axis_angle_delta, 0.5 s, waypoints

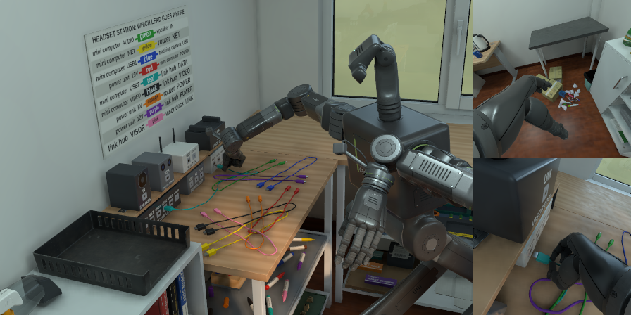R 302 -722 13, 28 -25 -93, -73 -68 -4, 0, tips 15 38 107, 19 52 109, 7 45 63, -10 43 56, -22 42 52. L 396 338 271, 35 -21 -91, -52 -85 0, 96, tips 15 12 123, 21 -106 124, 4 -106 125, -13 -107 122, -28 -104 102. Base. Camera 935 1231 907, -31 -87 -38, -93 35 -6

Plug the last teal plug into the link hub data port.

right position: 0.1 -0.2 -0.1; rotation: 0.19 -0.07 -0.98 3.6; gripper: 0.0; thumb: 0.5 1.7 -1.1; index: 0.4 -1.5 -1.1; middle: 0.0 0.0 0.0; ring: 0.0 0.0 0.0; little: 0.0 0.0 0.0
left position: 0.0 0.0 0.0; rotation: -0.71 0.70 0.02 0.1; middle: 0.0 0.0 0.0
base: 0.0 0.0 0.0
